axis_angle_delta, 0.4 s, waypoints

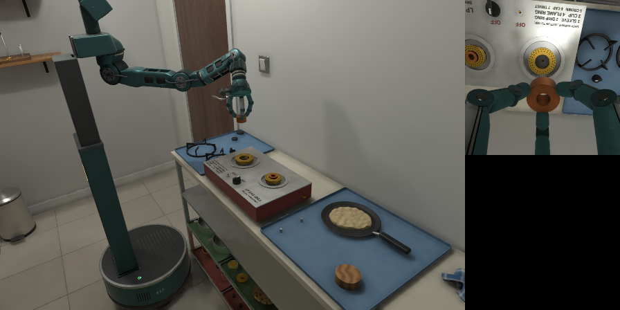R 487 -459 314, -1 0 -100, 41 91 0, 38, tips 0 -26 152, 24 14 152, -24 14 152. Base. Camera -173 -1580 789, 42 78 -46, 86 -50 -7

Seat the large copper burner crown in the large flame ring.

position: 0.0 0.0 -10.5; gripper: 2.4; thumb: 0.0 1.2 -0.4; index: -1.6 -0.8 -0.7; middle: 1.8 -0.7 -0.7
base: 0.0 0.0 0.0
